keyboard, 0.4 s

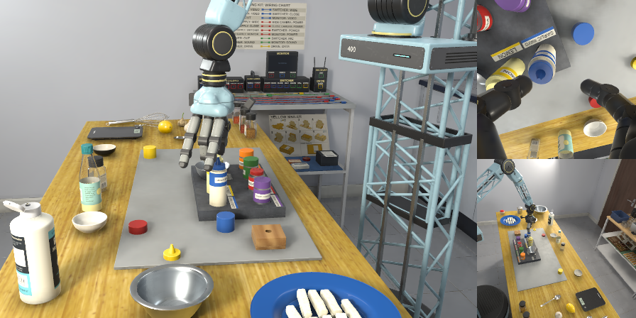R -54 371 1172, 0 100 0, -30 0 -95, 64, tips 0 -44 170, 30 123 159, 0 43 172, -30 124 157. Base. Camera 1455, 1 31 95, 100 -2 0

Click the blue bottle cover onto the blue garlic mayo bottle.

> d19 f19 s42 e16 x1 thumb 0 1 -1 middle 0 -1 -1
